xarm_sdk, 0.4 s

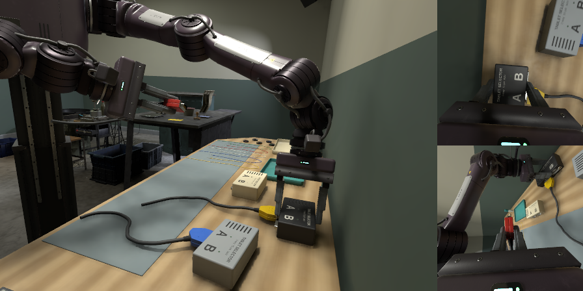R 427 262 246, 2 95 -30, 23 -30 -93, 15. L 635 458 42, 16 -20 -97, -79 -62 0, 69. Camera 938 61 299, -82 52 -25, 53 85 5
right.set_servo_cartesian([426.6, 262.0, 245.7, -107.9, -12.8, 2.9])
right.set_gripper_position(116)
left.set_servo_cartesian([634.8, 458.3, 41.9, -179.9, -14.9, -52.0])
left.set_gripper_position(536)

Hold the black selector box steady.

right.set_servo_cartesian([426.3, 261.7, 245.9, -108.0, -12.8, 2.9])
right.set_gripper_position(0)
left.set_servo_cartesian([633.0, 456.6, 73.7, -180.0, -15.1, -51.7])
left.set_gripper_position(461)
